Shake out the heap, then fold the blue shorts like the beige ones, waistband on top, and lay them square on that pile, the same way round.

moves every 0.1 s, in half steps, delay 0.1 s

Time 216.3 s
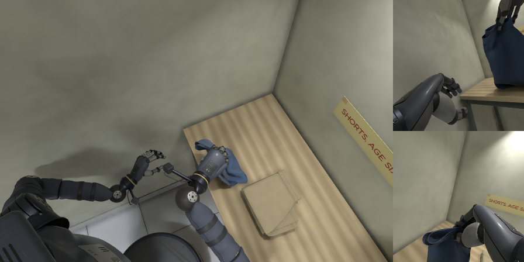C562 R497720342510574567571447547000t515536625i521551626m503549626r488547622l472549609e519729237 L440772352571557542480573435036t515479624i521428626m504428625r487427622l472425609e329729315

R466534485503510497500
R466534485503508497500
R466532485502508496500
R465530486500508497500e470518504
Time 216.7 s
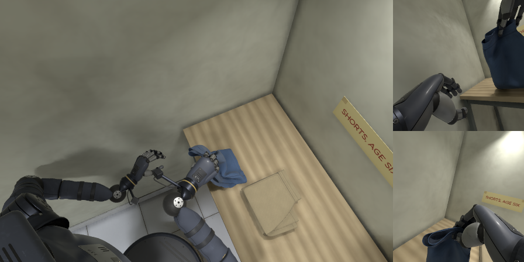C562 R490727339516572567572445542000t515536625i521551626m503549626r488547622l472549609e512735237 L440772352571557542480573435036t515479624i521428626m504428625r487427622l472425609e329729315

R465530486501510499500e472516505
R462530486501508499500
R462530486500508497500
R464528485500508497500
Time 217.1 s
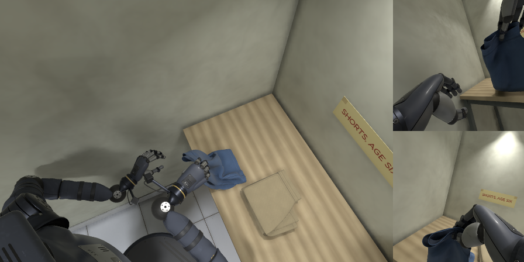C562 R483734336522571567574443536000t515536625i521551626m503549626r488547622l472549609e505739237 L440772352571557542480573435036t515479624i521428626m504428625r487427622l472425609e329728315

R466526485500508497500
R472522488501506499500
R478516491501504499500
R483510494
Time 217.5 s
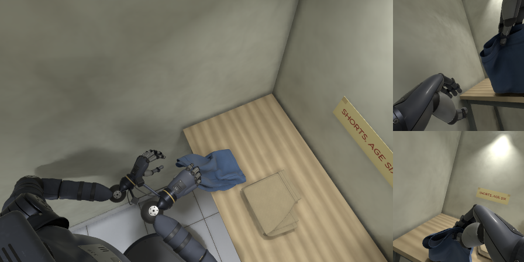C562 R476739333527571566575442532000t515536625i521551626m503549626r488547622l472549609e498742237 L440772352571557542480573435036t515479624i521428626m504428625r487427622l472425609e329729315

R492506497500502500500
hold
hold
hold
